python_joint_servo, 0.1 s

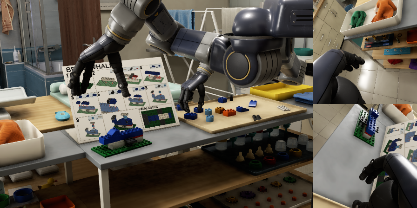R joints 94 63 -84 111 89 -74 -36, 387 -298 88, 0 1 -100, 66 75 1, 38, tips 15 20 125, 23 73 125, 7 74 125, -10 40 66, -21 39 60. L joints -24 101 60 115 -74 -112 -83, 400 332 292, 0 0 -100, -100 0 0, 96, tips 15 12 123, 21 -106 124, 4 -106 125, -13 -107 122, -28 -104 102. Torso joints 580. Base. Camera -71 1100 487, 39 -89 -25, -92 -39 -3
right.servo_j([1.634, 1.106, -1.468, 1.929, 1.547, -1.284, -0.635])
right.gripper.move(0.038)
right.move_thumb(0.015, 0.020, 0.125)
right.move_index(0.023, 0.073, 0.125)
right.move_middle(0.007, 0.074, 0.125)
right.move_ring(-0.010, 0.040, 0.066)
right.move_little(-0.021, 0.039, 0.060)
left.servo_j([-0.427, 1.761, 1.044, 2.006, -1.295, -1.951, -1.445])
left.gripper.move(0.096)
left.move_thumb(0.015, 0.012, 0.123)
left.move_index(0.021, -0.106, 0.124)
left.move_middle(0.004, -0.106, 0.125)
left.move_ring(-0.013, -0.107, 0.122)
left.move_little(-0.028, -0.104, 0.102)
torso.move(0.580)
base.move(0.000, 0.000, 0.000)

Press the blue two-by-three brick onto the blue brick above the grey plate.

right.servo_j([1.558, 1.136, -1.404, 1.695, 1.681, -1.388, -0.962])
right.move_index(0.023, 0.074, 0.125)
